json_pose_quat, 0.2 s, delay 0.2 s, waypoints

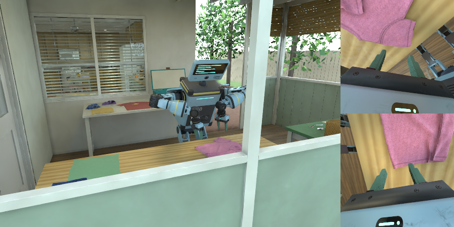R 442 -203 910, -4 21 -98, 99 15 -1, 60. L 358 65 912, -8 18 -98, -91 -41 0, 60. Base. Camera 1915 -962 1547, -91 32 -26, 34 94 -2
{"right": {"position": [0.442, -0.203, 0.910], "rotation": [0.082, -0.650, -0.753, -0.067], "gripper": 0.060}, "left": {"position": [0.358, 0.065, 0.912], "rotation": [0.055, -0.836, 0.539, 0.083], "gripper": 0.060}, "base": [0.000, 0.000, 0.000]}

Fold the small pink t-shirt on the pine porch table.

{"right": {"position": [0.432, -0.206, 0.879], "rotation": [0.082, -0.650, -0.753, -0.066], "gripper": 0.049}, "left": {"position": [0.339, 0.056, 0.880], "rotation": [0.023, -0.863, 0.504, 0.003], "gripper": 0.051}, "base": [0.001, 0.000, 0.000]}
